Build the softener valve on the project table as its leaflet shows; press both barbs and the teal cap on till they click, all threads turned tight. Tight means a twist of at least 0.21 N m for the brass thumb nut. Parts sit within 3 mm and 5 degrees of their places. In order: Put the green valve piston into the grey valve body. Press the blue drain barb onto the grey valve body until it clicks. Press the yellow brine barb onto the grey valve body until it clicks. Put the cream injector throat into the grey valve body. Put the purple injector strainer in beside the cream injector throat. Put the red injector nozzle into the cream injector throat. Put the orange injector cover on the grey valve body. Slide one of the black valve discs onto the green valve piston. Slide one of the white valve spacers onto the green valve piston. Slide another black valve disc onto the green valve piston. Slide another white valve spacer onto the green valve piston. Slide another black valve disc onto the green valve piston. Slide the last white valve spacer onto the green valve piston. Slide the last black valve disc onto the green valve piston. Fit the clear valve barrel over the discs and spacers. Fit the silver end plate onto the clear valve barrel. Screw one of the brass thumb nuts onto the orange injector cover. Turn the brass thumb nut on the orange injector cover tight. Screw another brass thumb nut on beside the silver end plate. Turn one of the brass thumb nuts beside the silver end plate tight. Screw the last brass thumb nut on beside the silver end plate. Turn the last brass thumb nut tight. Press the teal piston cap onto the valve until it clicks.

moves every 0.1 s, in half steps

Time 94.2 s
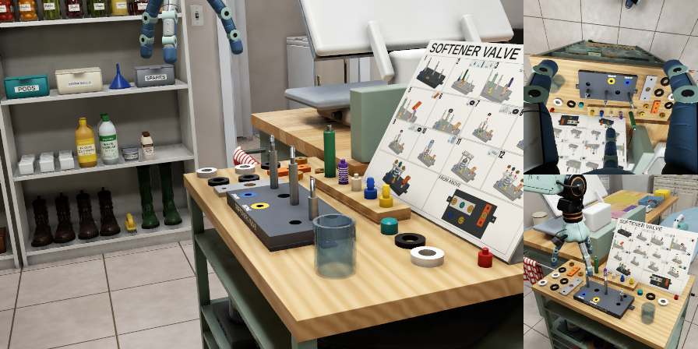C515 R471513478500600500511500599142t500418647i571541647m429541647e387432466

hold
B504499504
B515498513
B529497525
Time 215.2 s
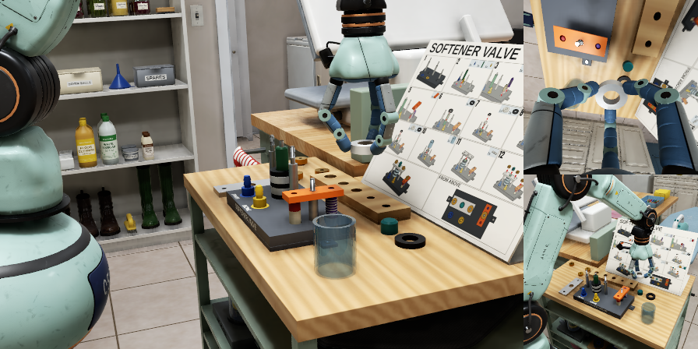C515 R535548462500600500600500498037t500474646i523513646m477513646e460442462

R440476582500480500500
R440476584502480502500
R442478582502480502500
R440484582502478502500
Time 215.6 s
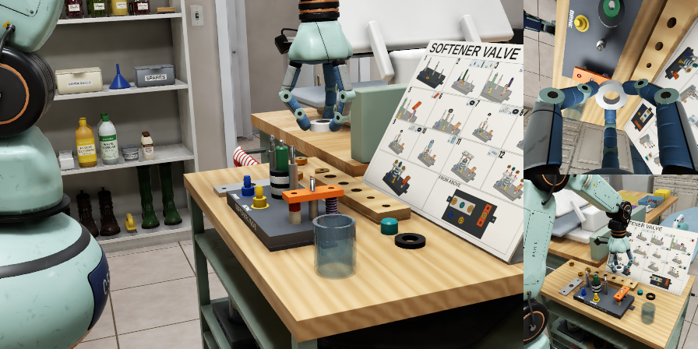C515 R520542483501600500599499515037t500474646i523513646m477513646e448436466

R438492582500478502500t500509497m514494495
R442498578500480502500
R452502567502486500500
R465514549502490500500
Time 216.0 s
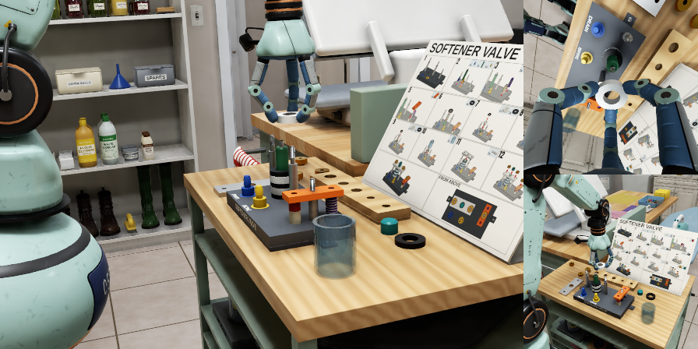C515 R509542497501600500596500527037t500474646i523513646m477513646e441434469

R477532531502492502500
R487544518
R496540508
R498530502500500500500
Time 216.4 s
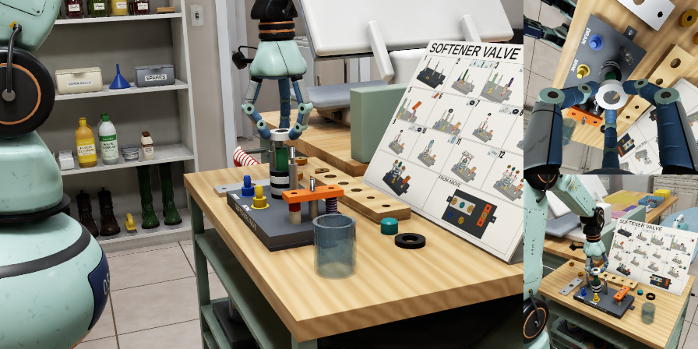C515 R506550502500600500595500531037t500474646i523513646m477513646e444435471

R500516500
R500506500
hold
hold
R500504498
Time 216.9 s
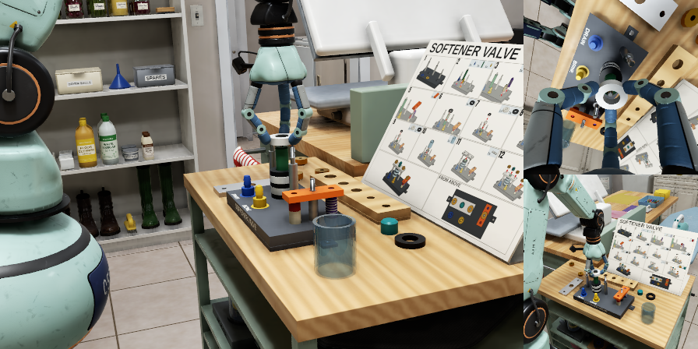C515 R506552502500600500595500531037t500474646i523513646m477513646e445435472

R498508498
R498512498
R500520500
R500534500
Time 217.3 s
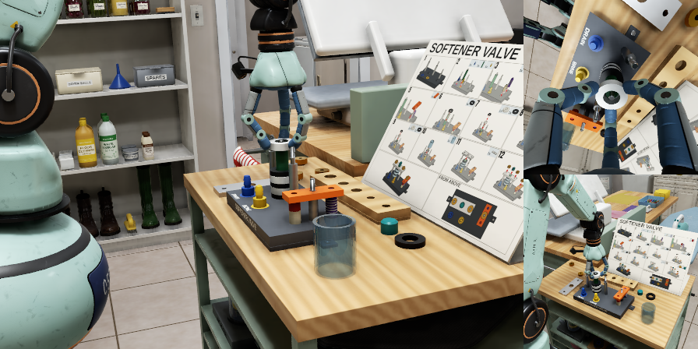C515 R506554501500600500595500531037t500474646i523513646m477513646e447436472

R500544500
R500540500
R500526500
R500514500
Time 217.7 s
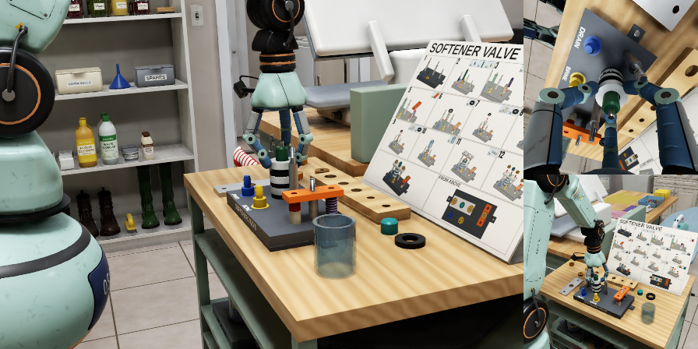C515 R506563501500600500595500531037t500474646i523513646m477513646e451439475

hold
R500500500
hold
Rt500507498i490495496m510495496
R500500500500498500500t500502499i496498499m503498499
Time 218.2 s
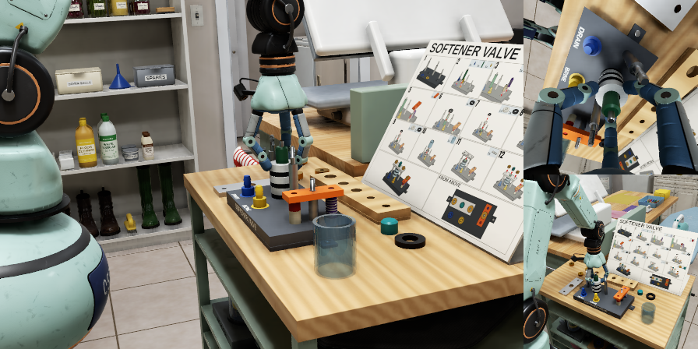C515 R506563501500600500595500531037t500474646i523513646m477513646e452439475

Rt500499500i501501500m499501500
Rt500497500i503502500m497502500
R500498500t500495500i504502500m496503500
R500486500t500492500i506504500m493504500
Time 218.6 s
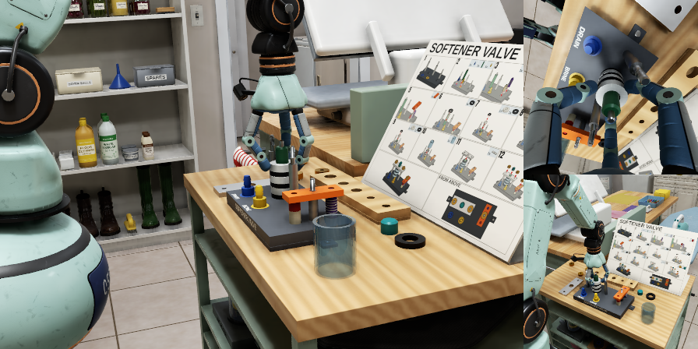C515 R506563501500600500595500531043t500470646i526514646m474515646e452439475

R500470500t500494500m495503500
R500446498
R502428496
R510426490498502500500t500500501
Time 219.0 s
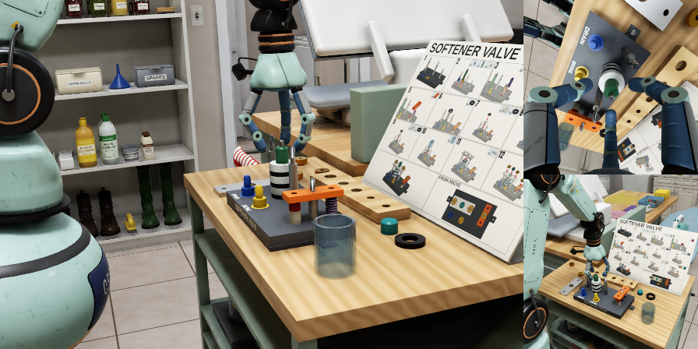C515 R506552501500600500595500531055t500465646i531518646m470518646e445435472

R521438479498506500500i500500501
R537462463500510500500
R549484449500516500500
R562498436500522500500
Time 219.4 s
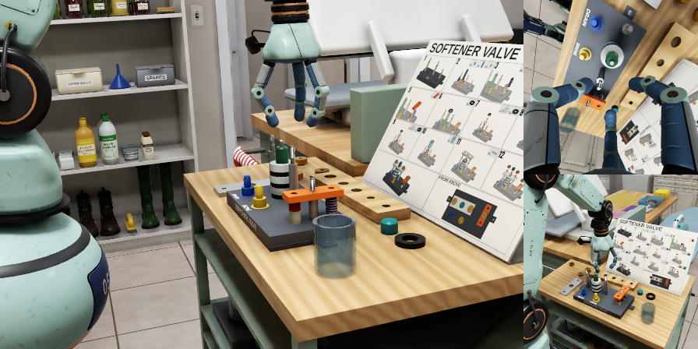C515 R513543493500600500597500524055t500465647i531518647m470518646e444435469

R570506430500524500500
R572514424500526500500
R570524426500526500500
R570530426498526500500
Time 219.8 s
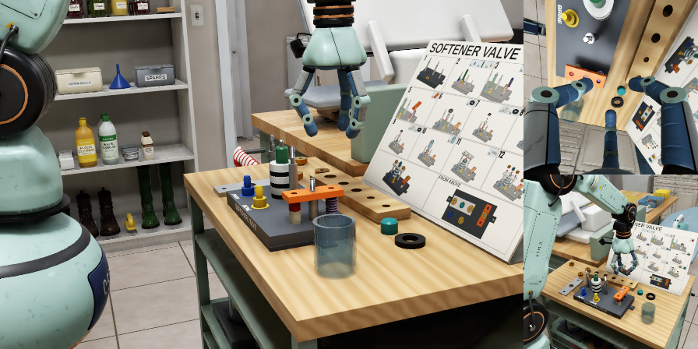C515 R526545480500600500600500508055t500465647i531518647m470518646e455439466

R570534426498524498500
R568536428500524498500
R566540432500526498500
R556552444498520498500
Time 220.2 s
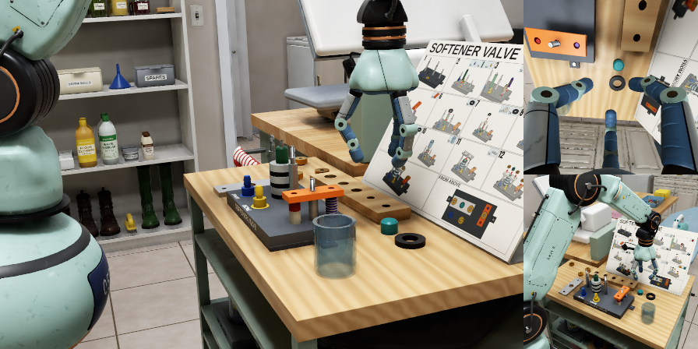C515 R543553462499600501599501486055t500465647i531518647m470518646e469448461

R543566457498514498500
R525576475
R510576490500504498500
R502562498
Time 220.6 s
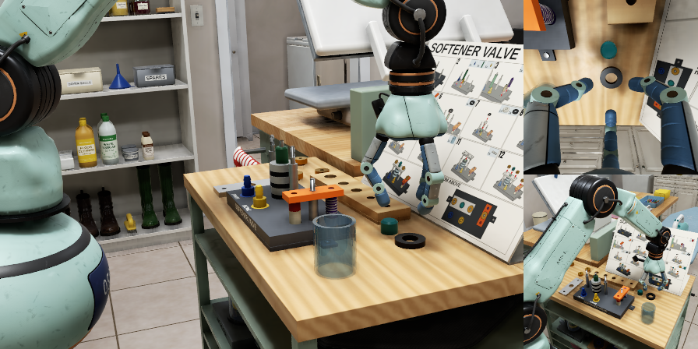C515 R550569455500600500598500479055t500465647i531518647m470518646e479457459

R500540500
R498520500
R498506502
hold
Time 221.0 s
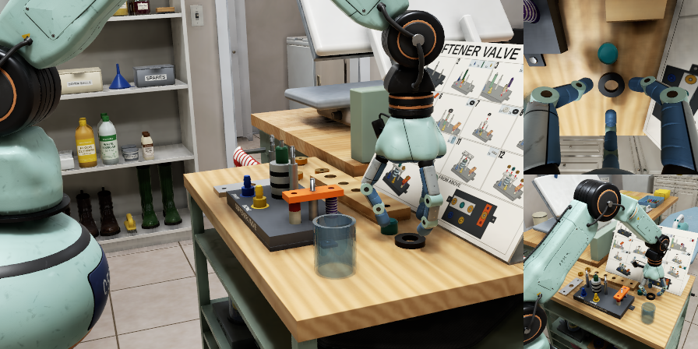C515 R550575455500600500598500479055t500465647i531518647m470518646e481459459

hold
R502516500
R502530500
R502534500
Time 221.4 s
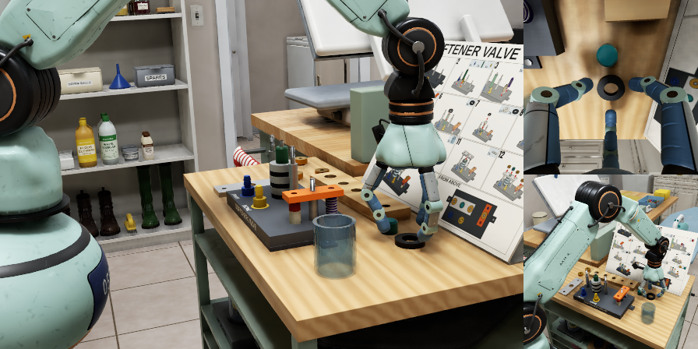C515 R550578455500600500598500479055t500465647i531518647m470518646e483461459

R500526500
R500514500
R500504500
hold
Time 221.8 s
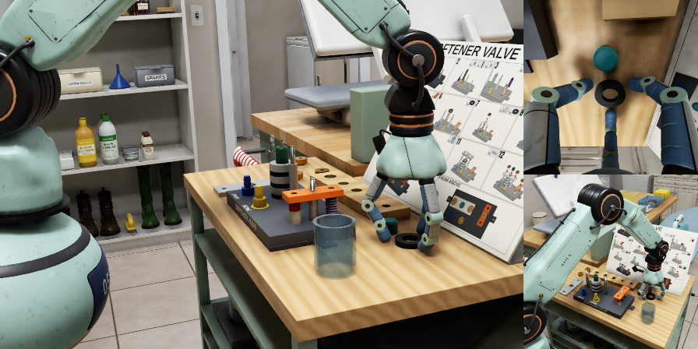C515 R550581456501600500598500479054t500465647i531517647m470518646e484463459

hold
Rt500512500i490494500m510494500
hold
Rt500503499i498499499m501499500
Rt500506498i492496497m506496498
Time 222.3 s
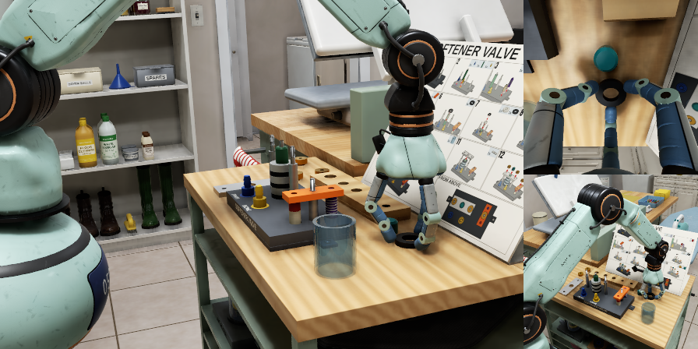C515 R550581456500600501598500479039t500473647i525514647m476514647e484463459

Rt500509496i488493495m511493495
Rt500512496i485492495m514492495
R500494500i487492495
R500480500
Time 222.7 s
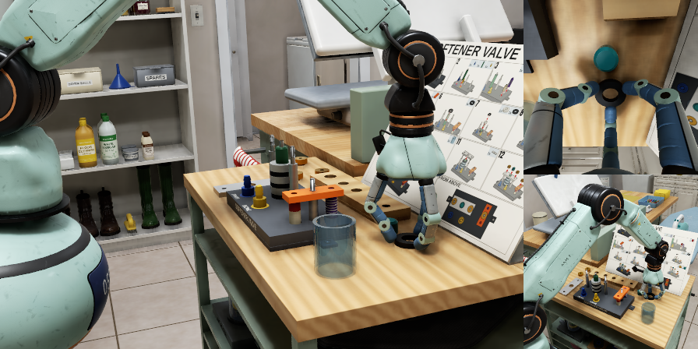C515 R550581455500600500598500479036t500474646i522513646m477513646e484463459

R500454500i488492495
R498428500
R490412510500496500500
R477408525500492502500
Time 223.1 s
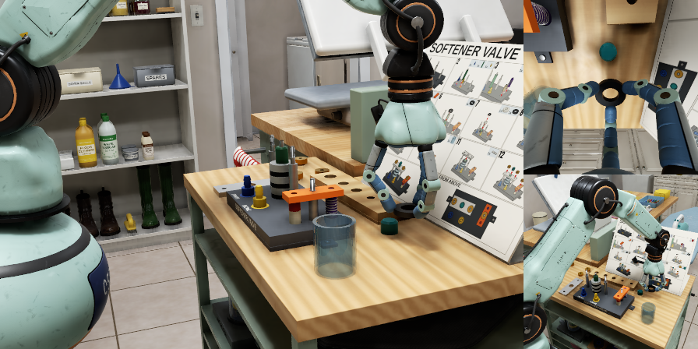C515 R549567456501600500598499480036t500474646i523513646m478513646e477455459

R461420545500486502500
R444436560500480500500
R432448570500476500500
R430454574500474502500
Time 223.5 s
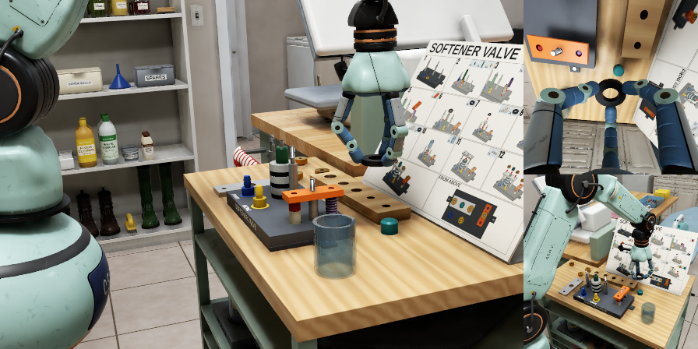C515 R538552468501600500600499494036t500474646i523513646m478513646e464444464

R430456574500474502500
R428458576500474502500
R428466576500476502500
R430478576502476502500
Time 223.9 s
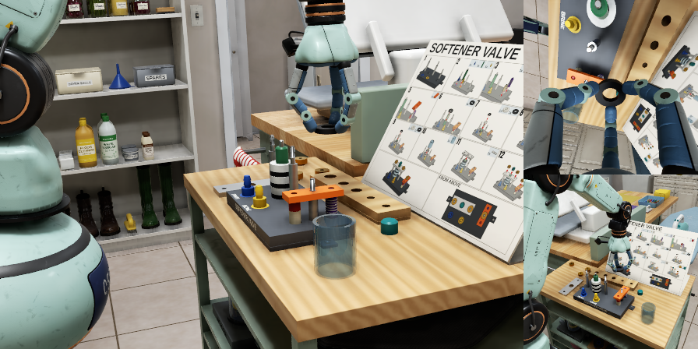C515 R522543485501600499599500513036t500474646i523513646m478513646e449437468

R434488572502476502500
R438496566500480502500i489492495m512492494
R448510555500484500500
R467530537502488500500
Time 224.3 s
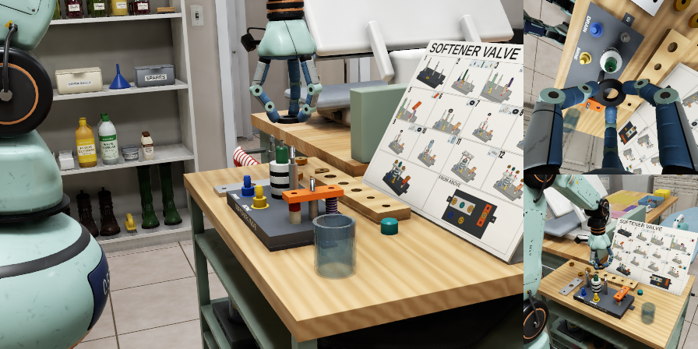C515 R510542497500600499596500526036t500474646i523513646m478513646e442434469

R481540521
R492542510
R498534502i488492495m511492495
R498520500
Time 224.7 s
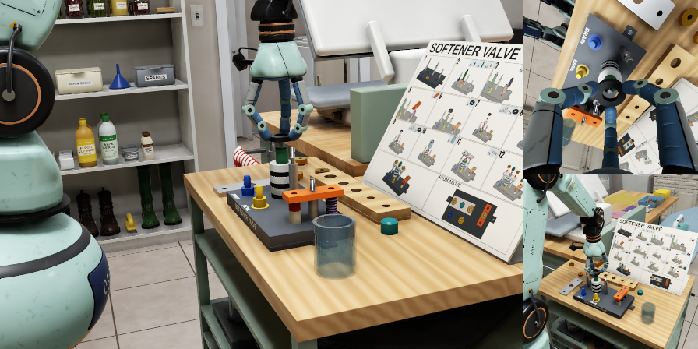C515 R506551502500600500595500530036t500474646i523513646m478513646e445435472

R500508500500498500500
hold
hold
hold
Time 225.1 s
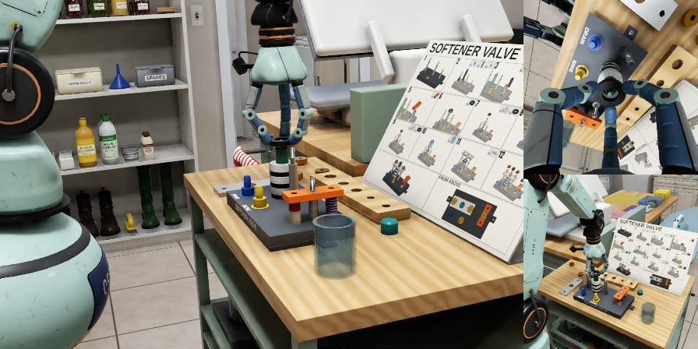C515 R506552502500600500595500531036t500474646i523513646m478513646e445435472

R500502498502500500500
R500506498
R500512498
R500516500
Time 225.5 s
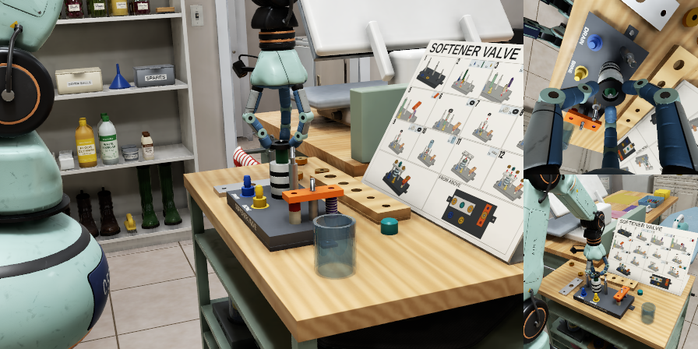C515 R506554501500600501595500531036t500474646i523513646m478513646e446436472

R500522500
R500528500
R500526500m511491495
R500520500
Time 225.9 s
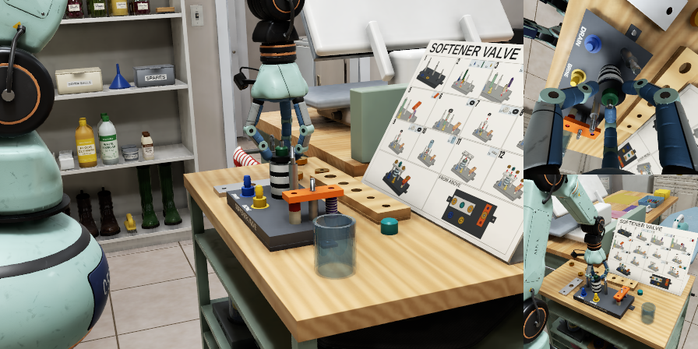C515 R506559501500600501595500531036t500474646i523513646m478512646e449437473

R500510500
hold
hold
Rt500508497i492494496m508494496
R500500500500498500500t500503499i497498499m503498499
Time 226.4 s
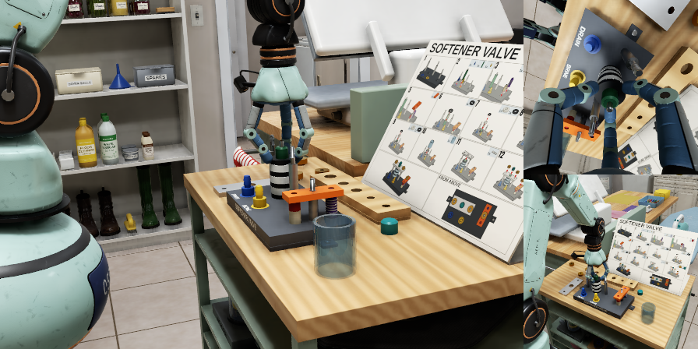C515 R506560501500600501595500531036t500473646i523513646m477512646e450438474

Rt500499500i501501500m499501500
R500498500t500497500i503502500m497501500
R500486500t500495500i504502500m496502500
R500470500t500486500i512507500m487507500
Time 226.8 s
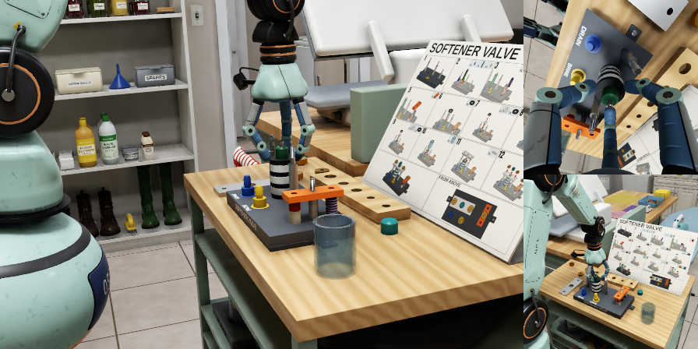C515 R506558501500600501595500532045t500469646i526515646m474514646e449437473

R500450498t500488500m489507500
R500434492t500492500i508505500m492505500
R505434480500504502500
R509444464500510502500
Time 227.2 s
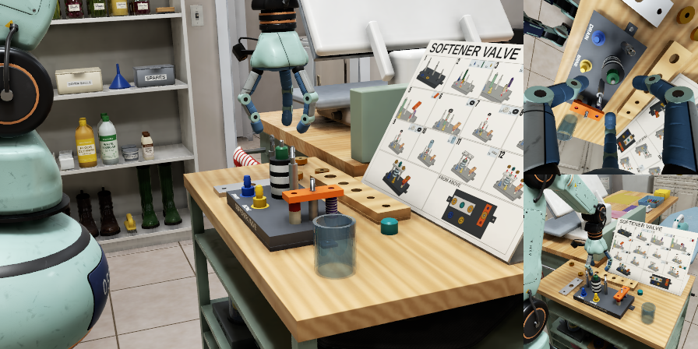C515 R507545498500600501595500530066t500458646i536520646m464520646e442434470

R514468440500518500500
R518488420500524500500
R521500409498530500500
R521506405498532500500
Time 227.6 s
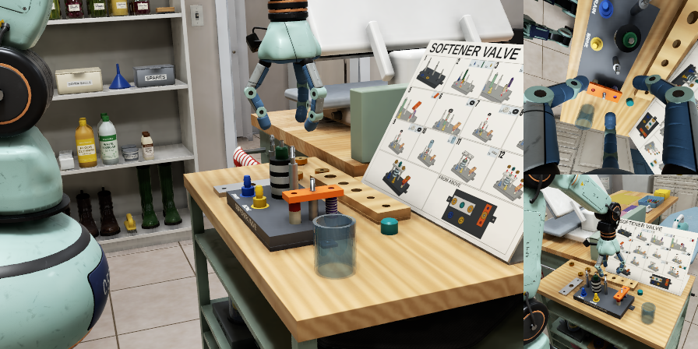C515 R510542484500600501599500514067t500458646i536521646m464520646e440433465

R521518401498534500500
R521530403498534500500
R521538405498534500500
R519542408498532500500
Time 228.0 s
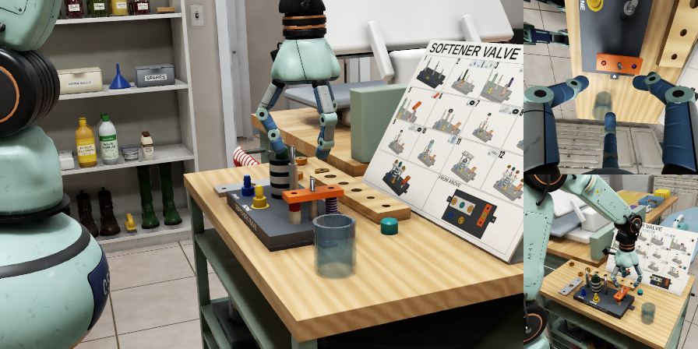C515 R515547463500600501599500489067t500458646i536521646m464520646e445434462

R519544408498532500500
R518542412498532500500
R518540418498526500500
R516536430498518500500
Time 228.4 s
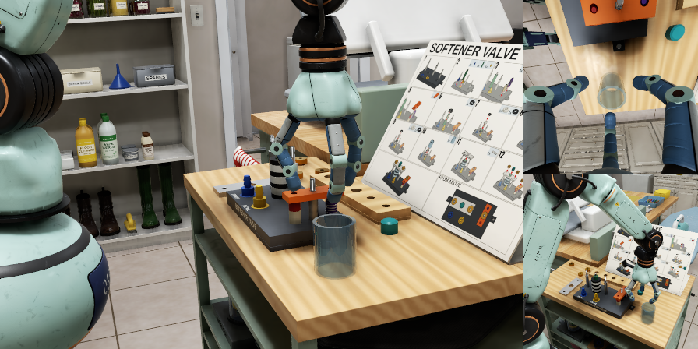C515 R519558441499600501594501465067t500458646i536521646m464520646e454439456

R511526450498510498500
R507514468
R502506484498500500500
hold
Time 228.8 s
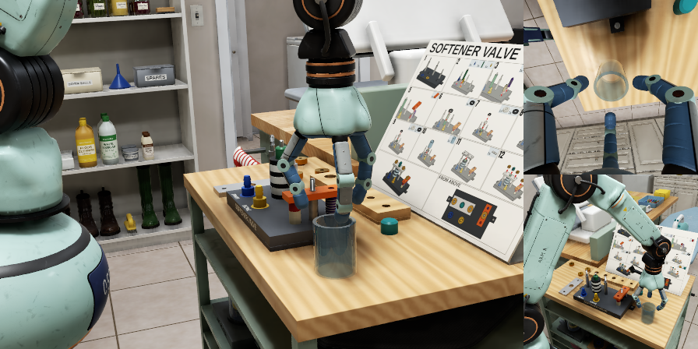C515 R521561435500600500593500462067t500458646i536521646m464520646e458441452

hold
hold
R500508500
R500518500
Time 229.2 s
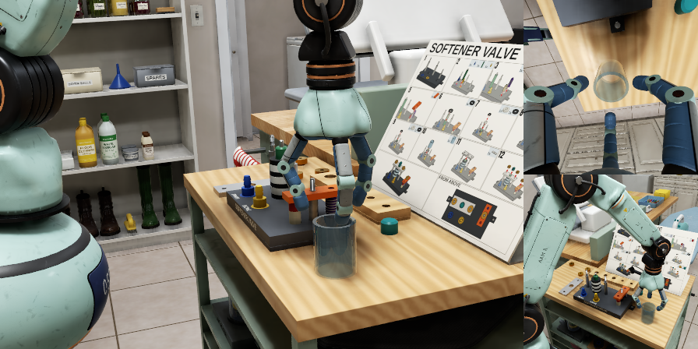C515 R521562435500600500593500462067t500458646i536521646m464520646e459441452

R500530502
R500536502
R500532500
R500520500
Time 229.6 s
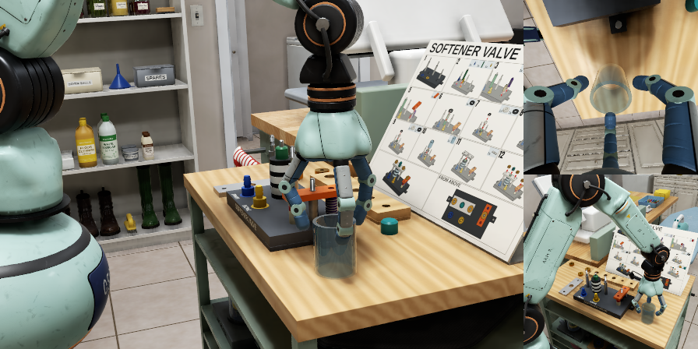C515 R521568435500600500593500462067t500458646i536521646m464520646e462444452

R500510500
R500504500
hold
hold
Rt500506500i495497500m505498500
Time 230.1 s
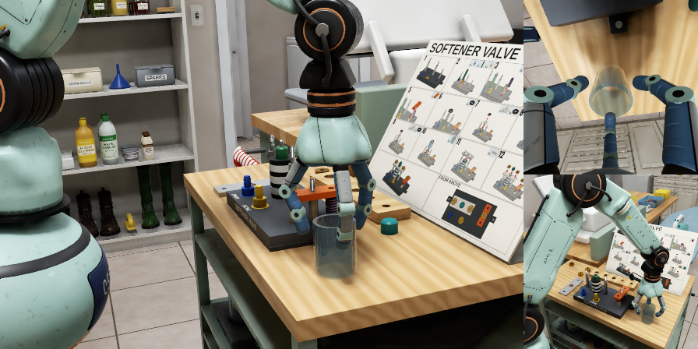C515 R521569435500600500593500462067t500458646i536521646m464520646e463444451

Rt500512500i490494500m510495500
Rt500508500i493496500m507497500
Rt500504499i494497499m506497499
Rt500509497i488493496m512493496
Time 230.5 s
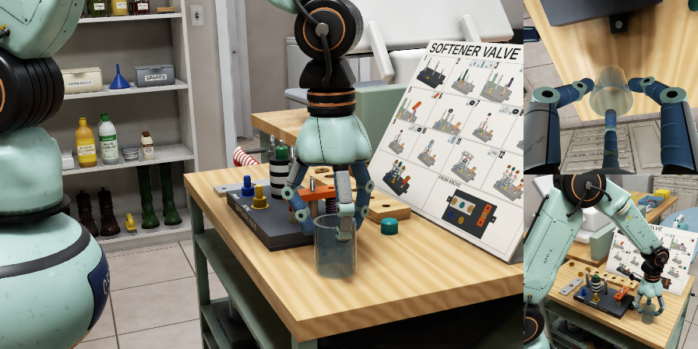C515 R521569435500600500593500462052t500466646i530517646m470517646e463444451

Rt500515494i480488492m519489492
R500496500t500515495
R500484502m518490493
R498470508500498500500
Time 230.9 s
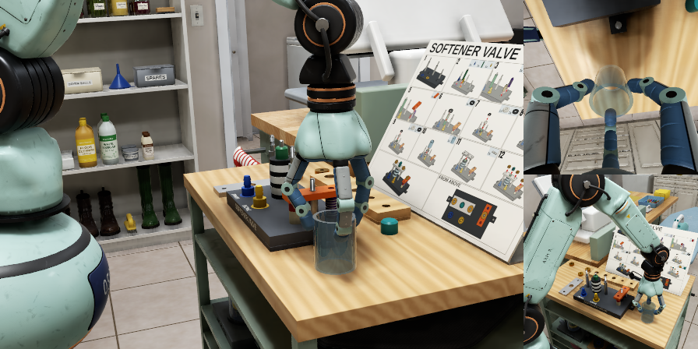C515 R521568435500600500593500462050t500467646i529517646m472516645e462444452

R495450524500494500500
R491434540500488500500
R486428558500480500500
R484428576500474500500
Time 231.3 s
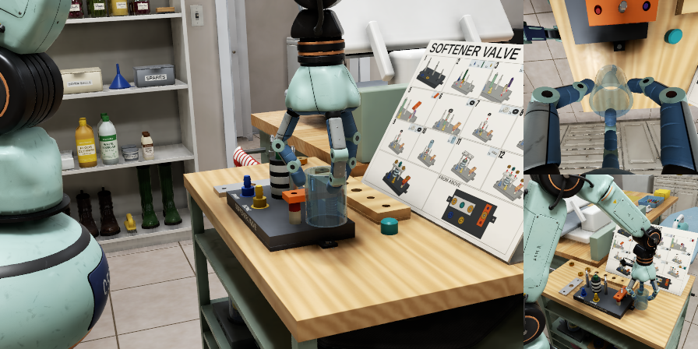C515 R519555444500600500596500471050t500467646i529517646m472516645e453438456

R484432582500470500500
R482434584502470502500
R482440588502470502500
R479448595502470500500
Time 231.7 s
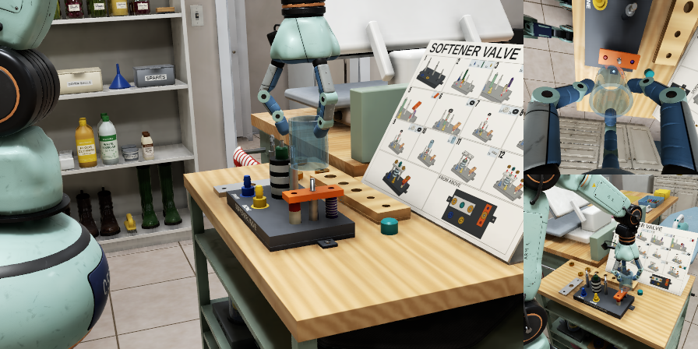C515 R514539465500600500600500496050t500467646i529517646m472516645e441433462

R479458597500470500500
R479468599500470502500
R479480603502472502500
R479490599502474500500
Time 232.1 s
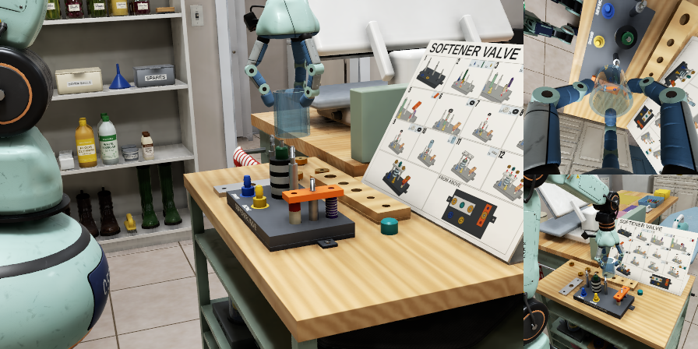C515 R510533484500600499599500515050t500467646i529517646m472516645e435431465

R480498587502476500500
R484510570502482502500
R491532548502488502500
R495550530502494500500i481488492
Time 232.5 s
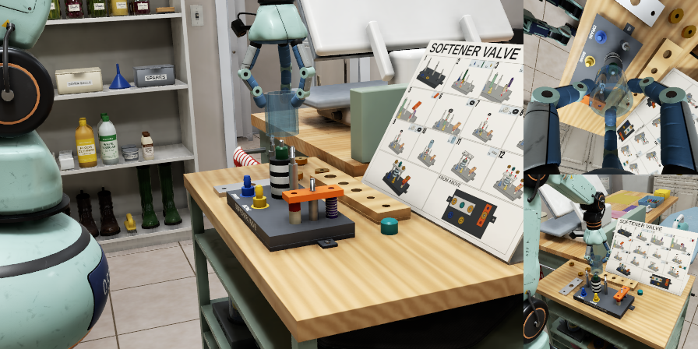C515 R506537500500600499595500530049t500467646i529517646m472516645e437432468

R498550514
R498540504
R498524500
R500512500
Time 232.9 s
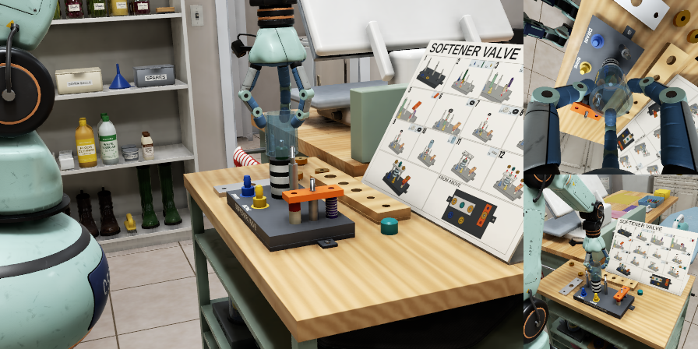C515 R506545501500600500595500530049t500467646i529516646m472516645e441434470

hold
hold
R500500500500498500500
hold
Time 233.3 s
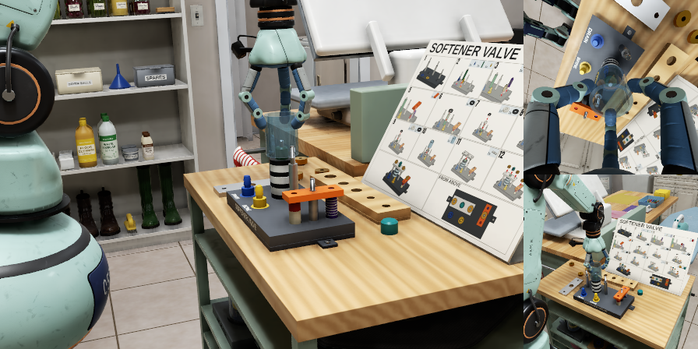C515 R506545501500600500595500531049t500467646i529516646m472516645e442434470

R500500500500500500500
hold
R500502498
R500504498
R500508498502500500500i482487492
R500510500
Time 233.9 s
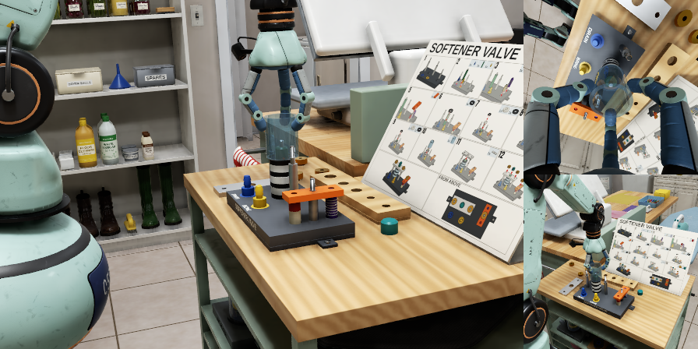C515 R506546501500600500595500531049t500467646i529516646m472516645e442434470

R500510500
R498510500
R498510500
R500512500
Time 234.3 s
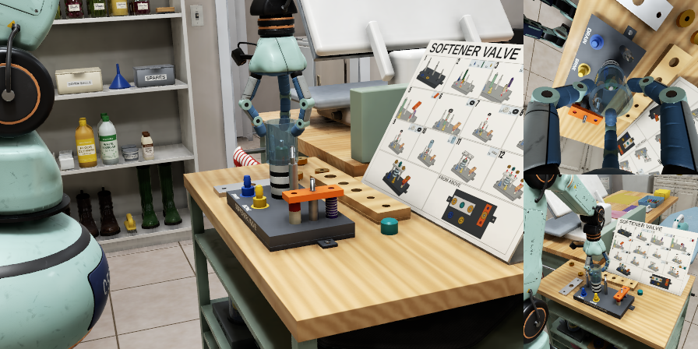C515 R506548501500600501595500531049t500467646i529516646m472516645e443434471

R500512500
R500510500
R500510500i481488492m517489494
R500510500
